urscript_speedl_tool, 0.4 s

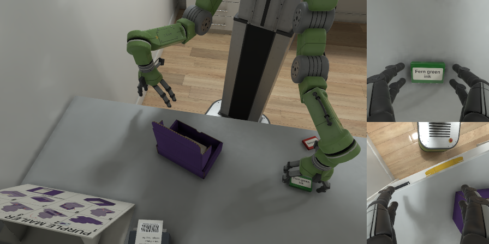R -137 748 655, 12 99 -7, 84 -14 -53, 126, tips 19 -75 146, 18 76 146, -18 76 146, -18 -75 146. L 392 818 310, 0 100 1, 95 0 -33, 97, tips 18 58 147, 18 -55 147, -18 -57 147, -18 56 147. Base. Camera 1643, -3 82 57, 100 3 0

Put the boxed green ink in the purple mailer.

speedl(in_tool([0.000, 0.000, 0.000, 0.00, 0.00, 0.00]), a=5) # right
rq_move(0) # right
set_thumb([0.000, 0.000, 0.000]) # right
set_index([0.000, 0.000, 0.000]) # right
set_middle([0.000, 0.000, 0.000]) # right
set_ring([0.000, 0.000, 0.000]) # right
speedl(in_tool([0.000, 0.000, 0.016, -0.01, 0.00, 0.00]), a=5) # left
rq_move(100) # left
set_thumb([0.000, -0.015, 0.001]) # left
set_index([0.000, 0.025, 0.002]) # left
set_middle([0.000, 0.025, 0.001]) # left
set_ring([0.000, -0.026, 0.001]) # left
set_base([0.000, 0.000, 0.000])
